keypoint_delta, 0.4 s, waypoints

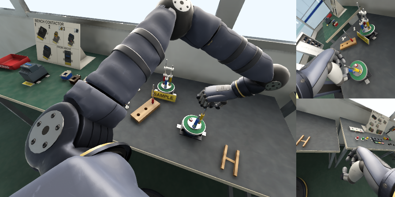R 495 365 -183, -17 97 19, 76 0 65, 11, tips 17 28 106, 18 66 108, 6 43 74, -10 40 66, -21 39 59. L 248 408 338, 0 100 0, 90 0 -43, 6, tips 17 -32 106, 18 -63 108, 6 -43 74, -10 -40 66, -21 -39 59. Base. Head 50 47. Camera 606, 0 73 68, 100 0 0

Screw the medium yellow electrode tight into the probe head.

R500500500504500502497500497t500500500i500500500m500500500r500500499l500500500 L500500500495500502506500497t500495500i501509500m500500500r500500500l500500500 B500500500
